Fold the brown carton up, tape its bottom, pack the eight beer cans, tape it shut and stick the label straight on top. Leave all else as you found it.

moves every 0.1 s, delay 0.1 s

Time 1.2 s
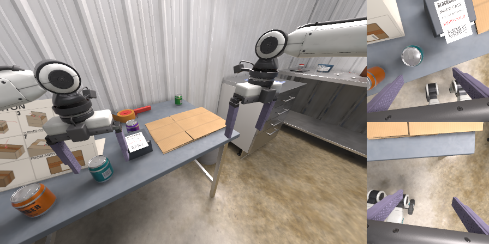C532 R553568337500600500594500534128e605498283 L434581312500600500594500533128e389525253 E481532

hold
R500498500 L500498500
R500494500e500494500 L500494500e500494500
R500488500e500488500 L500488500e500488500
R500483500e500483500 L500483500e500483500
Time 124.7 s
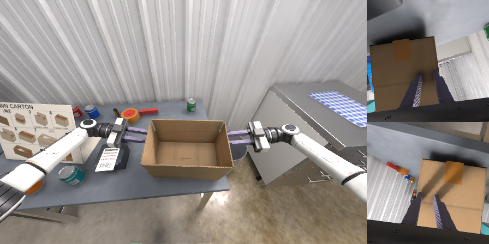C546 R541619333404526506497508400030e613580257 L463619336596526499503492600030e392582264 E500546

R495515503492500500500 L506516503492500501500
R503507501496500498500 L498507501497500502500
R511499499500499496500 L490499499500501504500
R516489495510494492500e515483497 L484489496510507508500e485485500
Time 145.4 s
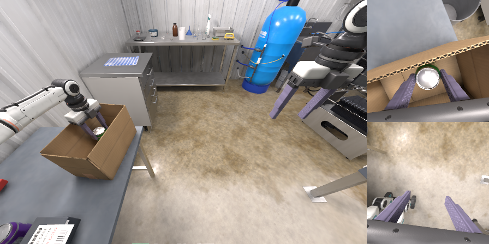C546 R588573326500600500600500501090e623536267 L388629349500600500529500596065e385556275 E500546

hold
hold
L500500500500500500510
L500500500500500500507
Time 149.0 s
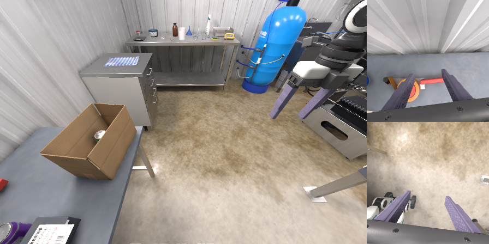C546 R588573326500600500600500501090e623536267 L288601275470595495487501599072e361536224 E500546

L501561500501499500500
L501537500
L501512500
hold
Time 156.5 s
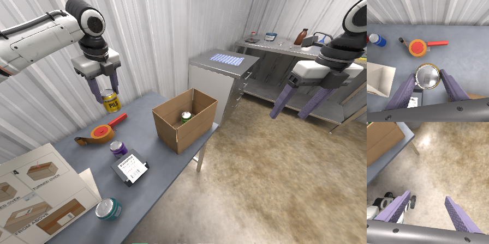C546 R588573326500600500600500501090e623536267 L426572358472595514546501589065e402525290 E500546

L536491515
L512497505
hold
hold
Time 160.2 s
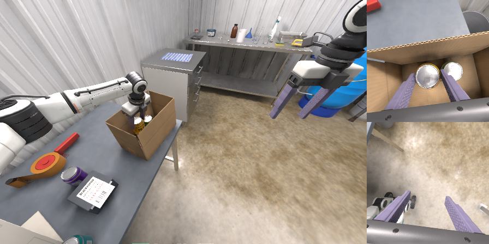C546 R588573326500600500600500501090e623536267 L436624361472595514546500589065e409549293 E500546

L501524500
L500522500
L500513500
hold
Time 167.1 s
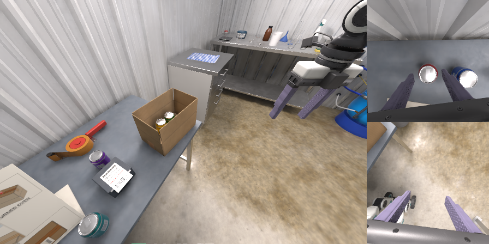C546 R588573326500600500600500501090e623536267 L295620266488599505538500593072e361537217 E500546

L503528497498500495500
L501521499
L500518499
L500517500500500500500
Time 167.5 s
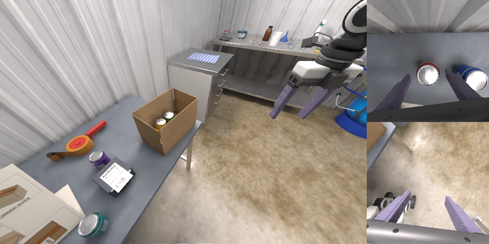C546 R588573326500600500600500501090e623536267 L296631265492600503538500593090e361539224 E500546

L500511500
hold
L500500500
hold
L500500500500500500468
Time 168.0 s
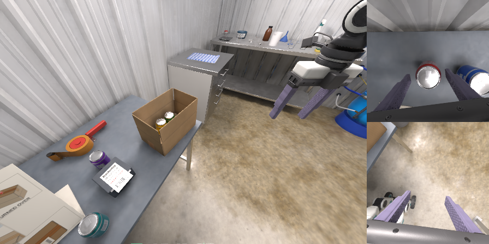C546 R588573326500600500600500501090e623536267 L296633265492600503538500593090e361539226 E500546

hold
L500500500
hold
hold
hold
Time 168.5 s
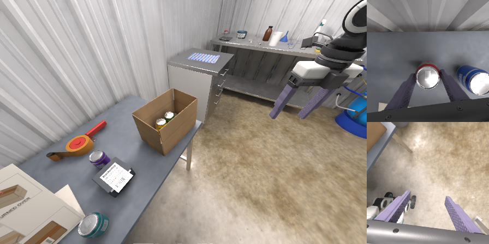C546 R588573326500600500600500501090e623536267 L296633265492600503538500593065e361539226 E500546

L500496501
L504474505500501499500
L509448510500502499490
L513436514500503500500
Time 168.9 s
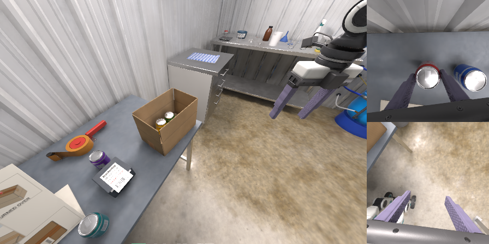C546 R588573326500600500600500501090e623536267 L298622267493600503539500592065e361537221 E500546

L516436518500504501500
L519439521500505500500
L523441523501505500500
L532447525501505499500
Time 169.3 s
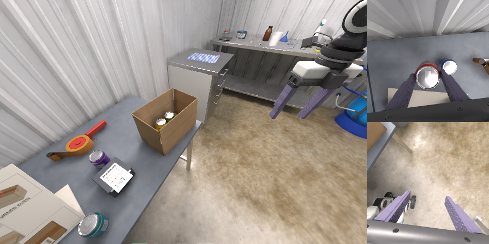C546 R588573326500600500600500501090e623536267 L306596276493600503545500589065e361535218 E500546

L540454525500505499500
L548464527500506500500
L554472528500506500500
L559481527500505499500
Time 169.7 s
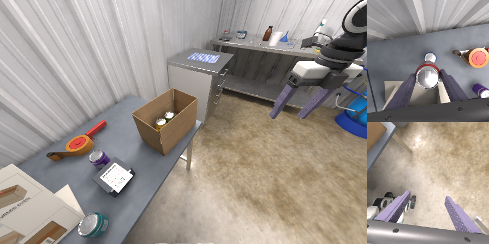C546 R588573326500600500600500501090e623536267 L329578289492600504553501585065e361535220 E500546

L562487526500505499500
L562491526500506499500
L563492526500506498500
L563491526500505498500
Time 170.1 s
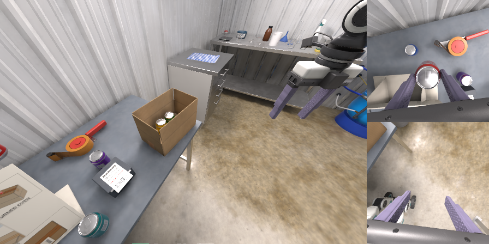C546 R588573326500600500600500501090e623536267 L355573300493600505559500581065e361535226 E500546

L563491525500505499500
L563491526500505499500
L563491526500505499500
L563491526500505499500e512488539
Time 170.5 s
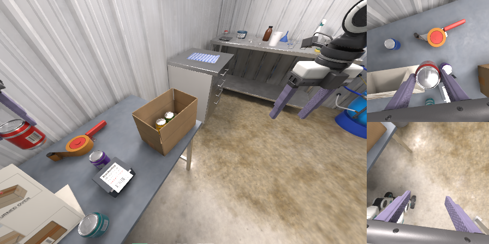C546 R588573326500600500600500501090e623536267 L382570311494600505565500576065e363534242 E500546

L562491525500505499500e515485541
L562491524500505500500e518487541
L562494523500504499500e522485541
L562494523500504499500e525479538
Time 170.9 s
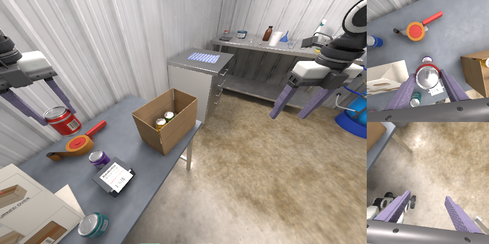C546 R588573326500600500600500501090e623536267 L409566322494600505570500572065e371527260 E500546

L563495522e529477537
L564497520501502500500e533479536
L564499520501503500500e537483535
L563501519e541490535
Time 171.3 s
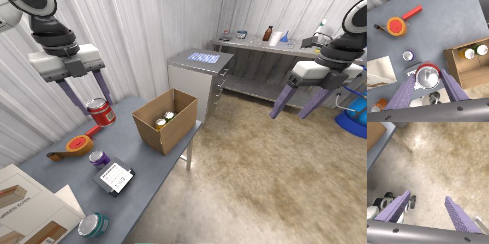C546 R588573326500600500600500501090e623536267 L434566330494600505572501569065e386519276 E500546

L563501518e544493533
L564503517e548494530
L565504517501501499500e552495527
L565505516e554498523
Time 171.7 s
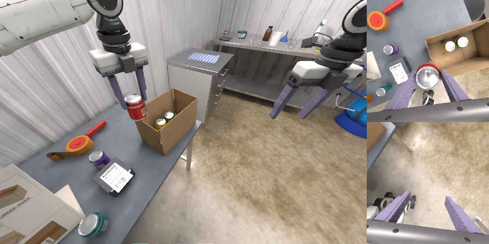C546 R588573326500600500600500501090e623536267 L462567338494600505573501568065e407516290 E500546

L564505517e558499519
L564505517e562500514
L559504515e561501509
L537502509e539501504
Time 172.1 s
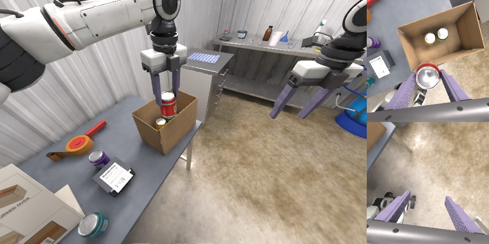C546 R588573326500600500600500501090e623536267 L489569345494600505573501568065e434516297 E500546

L512501504e512500501
hold
hold
hold
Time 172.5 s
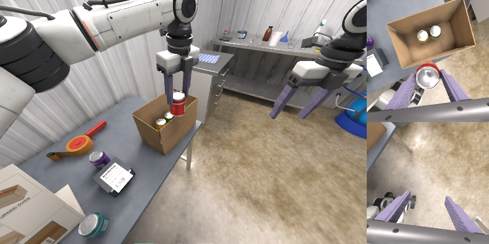C546 R588573326500600500600500501090e623536267 L492570346495600506573500568065e437516297 E500546

hold
B500500496
B500500486
B500500472
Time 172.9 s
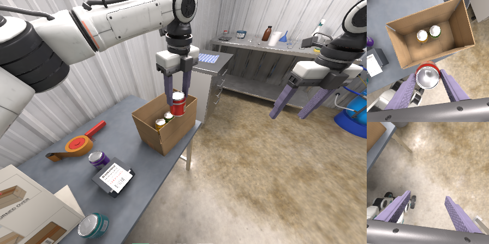C546 R588573326500600500600500501090e623536267 L492570346495600506573500568065e437516297 E500546

R502500499 B500500457
L502498499 B500500445
R501500499 B500500436
L501499500 B500500431
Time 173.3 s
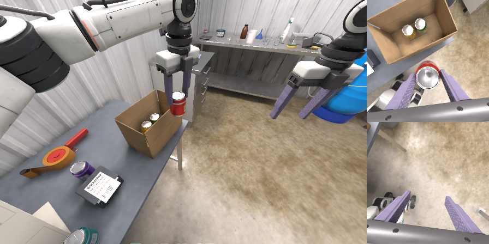C546 R588573325500600500600500501090e623536266 L492570346495600506573500568065e437516297 E500546

B500500429
B500500430
B500500435
B500500443
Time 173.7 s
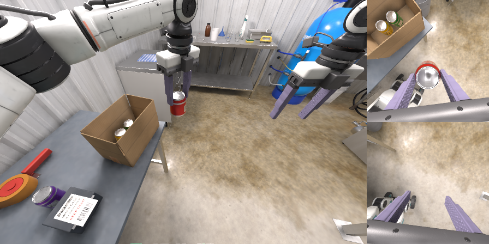C546 R588573325500600500600500501090e623536266 L492570346495600506573500568065e437516297 E500546

B500500454
B500500467
L499499500 B500500481
B503500494
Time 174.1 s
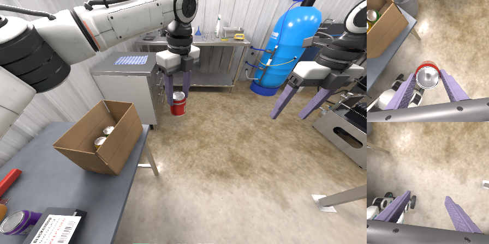C546 R588573326499600500600501501090e623536266 L492570346495600506573500568065e437516297 E500546

R498500501 L498499500 B513500500
B527500501
R500501503 B541500500
B551500500
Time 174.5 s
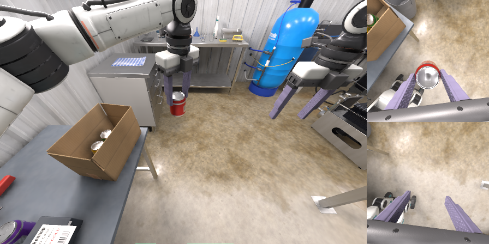C546 R588573326500600500600500501090e623536267 L492570346495600506573499568065e437516297 E500546

B557500500
B558500500
B555500500
B547500500
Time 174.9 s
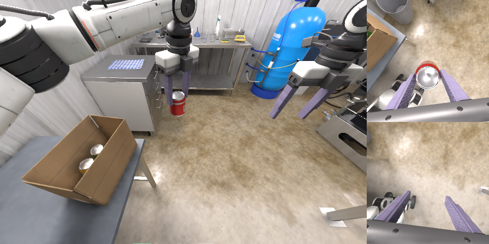C546 R588573326500600500600500501090e623536266 L492570346495600506573500568065e437516297 E500546

B536500500
B522500500
B508500501
B500500507
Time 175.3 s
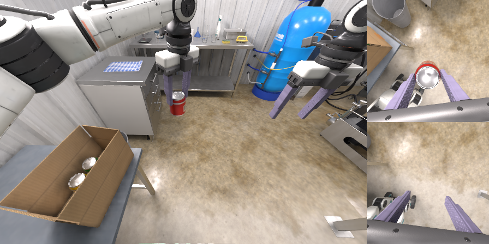C546 R588573326500600499600500501090e623536266 L492570346495600505573500568065e437516296 E500546

B497500518
B496500532
R498501501 L498500501 B496500544
B495500554
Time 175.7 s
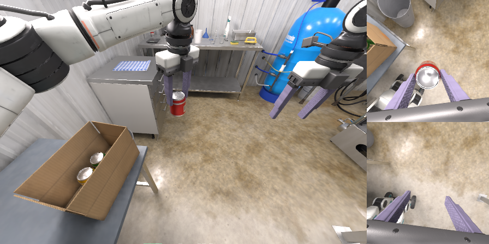C546 R587573326500600500600500501090e624536264 L492570346495600506573500568065e439516298 E500546

R499499500 B495500562
L499499499 B494499569
R499500501 B493499573
L499499500 B493499575
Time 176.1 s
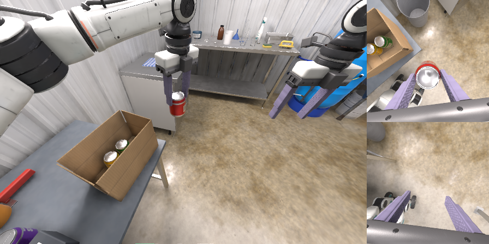C546 R587573326500600500600500501090e622536267 L492570346495600506573500568065e436516297 E500546

B493500575
B493500574
B494500569
B494499563
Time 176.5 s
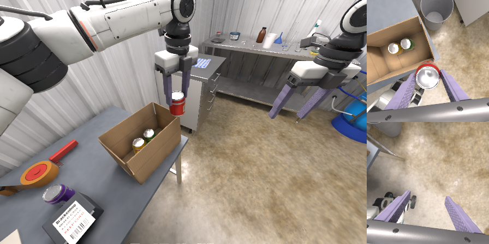C546 R587573326500600500600500501090e623536267 L492570346495600506573500568065e436516297 E500546

L501499500500500501500 B495499554
R501500499 B496500544
B497500533
R501500499 L501499500 B498500521
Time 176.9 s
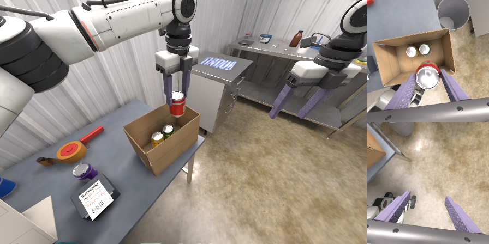C546 R587573326500600500600500501090e623536267 L492570346495600506573500568065e437516297 E500546

hold
R502500499 L503499499
hold
L500499500
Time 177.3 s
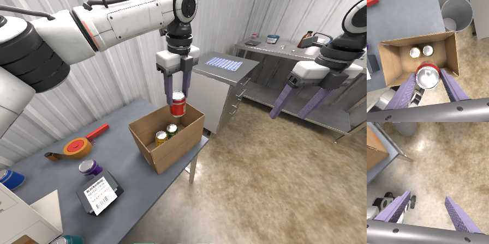C546 R588573326500600500600500501090e623536267 L492570346494600506573500568065e437516297 E500546

hold
hold
hold
L503509501
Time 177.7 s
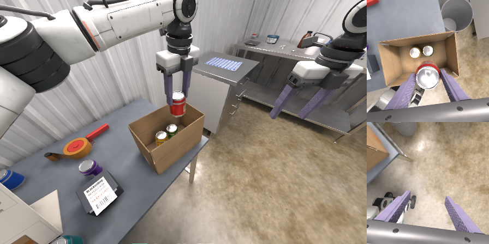C546 R588573326500600500600500501090e623536267 L492570346494600506573500568065e437516297 E500546

L506517501500501500500
L505513501
hold
hold
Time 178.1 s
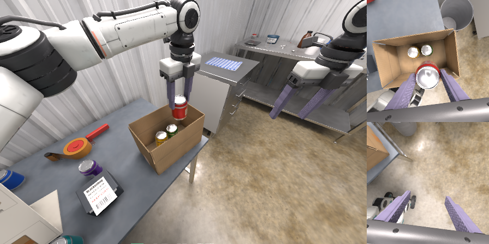C546 R588573326500600500600500501090e623536267 L494575346494600506574500567065e438519297 E500546

hold
L500525500
L501552500
L500564500e495531505
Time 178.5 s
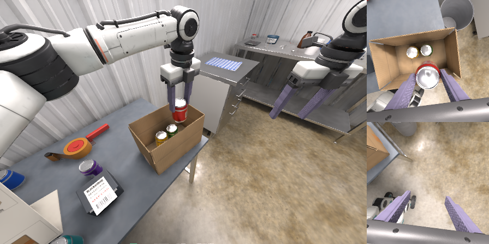C546 R588573326500600500600500501090e623536267 L494590346494600506574500567065e437525299 E500546

L500560501e495528502
L500551499e499526502
L500543500e500522501
L500538500e501518500
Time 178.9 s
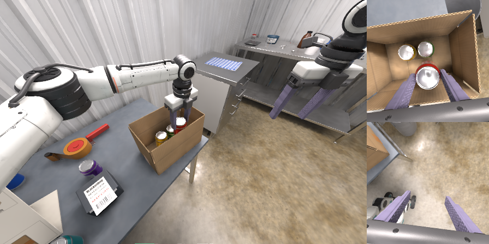C546 R588573326500600500600500501090e623536267 L494610346494600506574500567065e437536300 E500546

L500536500e501518499
L500533500e503518499
L500530500e504515499
L500528500e503514498
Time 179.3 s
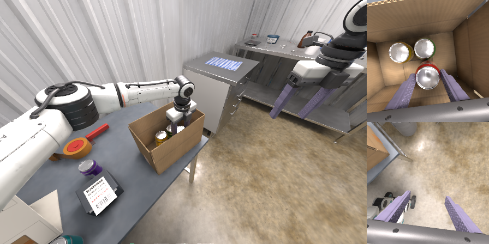C546 R588573326500600500600500501090e623536267 L494626347494600506574500568065e438543299 E500546

L501525500e504514498
L501514500e501507498
hold
hold
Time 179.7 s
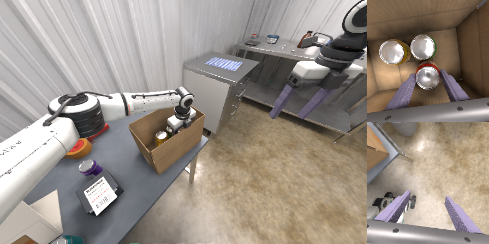C546 R588573326500600500600500501090e623536267 L494632347495600506574500568065e439547299 E500546

hold
L499500500500500500510
L499500500500500500507
hold
L500500500
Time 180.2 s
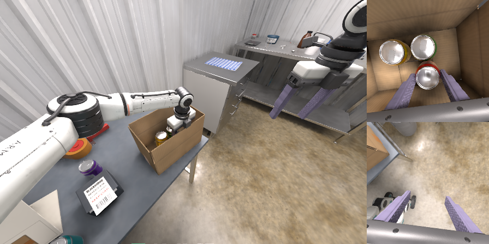C546 R588573326500600500600500501090e623536267 L494632347495600506574500567065e439547299 E500546

hold
hold
hold
hold
L500485500
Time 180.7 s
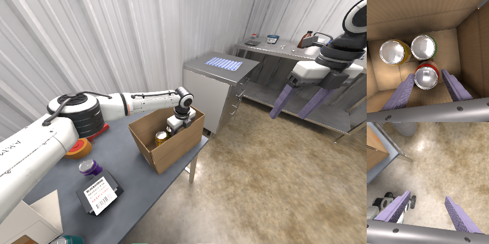C546 R588573326500600500600500501090e623536267 L494632346495600506574500568072e439547299 E500546

L500457500
L500437500e494466503
L500432499e496463501
L499432499e497464499
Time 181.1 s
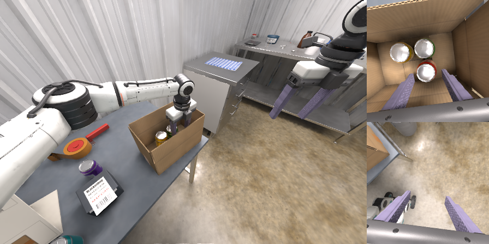C546 R588573326500600500600500501090e623537267 L494613347495600506574499567072e436535300 E500546

L497433499
L483445495
L459467489500498501500
L441486485500497501500e444491490
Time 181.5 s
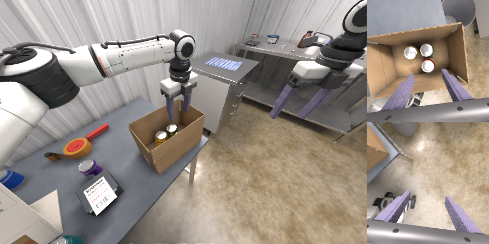C546 R588573326500600500600500501090e622536267 L488586345495600507574499568072e427524298 E500546

L435496482499497501500e439496484
L433500481499497501500e438500478
L433502481500497501500e440504473
L433502482500497501500e445504469
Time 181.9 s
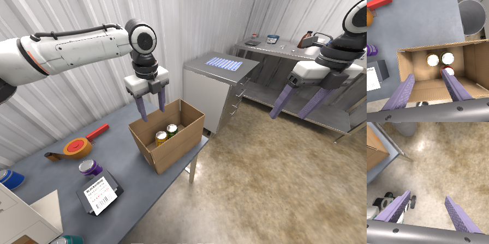C546 R588573326500600500600500501090e623536267 L457584336493599508570499571072e400523288 E500546

L433502482499497501500e450503465
L433501482499497501500
L434501482500497501500
L434500482500498501500
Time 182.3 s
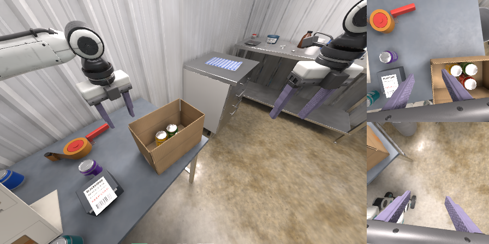C546 R588573326500600500600500501090e623536267 L432584329493599508567499574072e379525271 E500546

L433501481500498501500
L434501482500497501500
L435500482500497502500
L434500482500497502500
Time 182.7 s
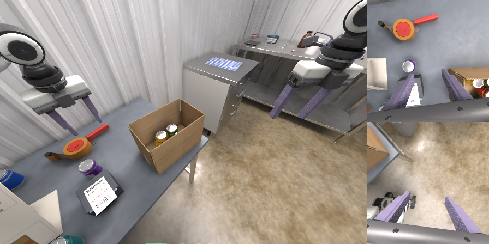C546 R588573326500600500600500501090e623536267 L403584321492599508565499576072e367530252 E500546

L434500482500497501500
L434500483500497501500
L434500483500497501500
L434500482500497502500
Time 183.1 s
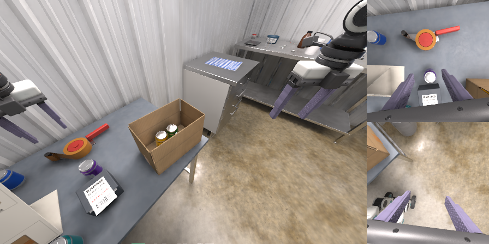C546 R588573326500600500600500501090e623536267 L374584313490599508562499579072e362534235 E500546

L434500482500497502500
L434500482500497501500
L434500483501497501500
L434500483501497502500
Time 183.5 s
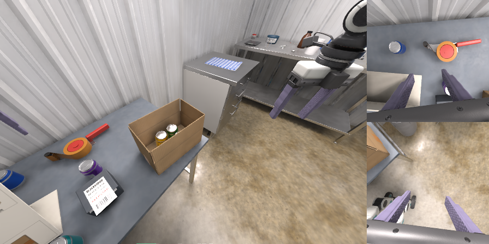C546 R588573326500600500600500501090e623536267 L345584305490599508558500582072e361535227 E500546

L434499483
L436503484500498502500
L439511485501497502500
L453528489
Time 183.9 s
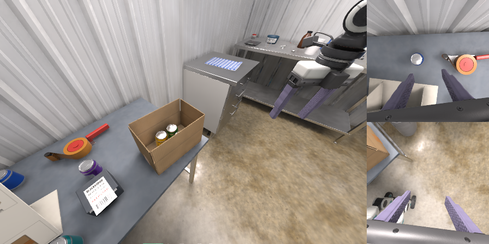C546 R588573326500600500600500501090e623536267 L317585297488599508555500584072e361535228 E500546

L476549495
L493564500
L500569502
L501553502
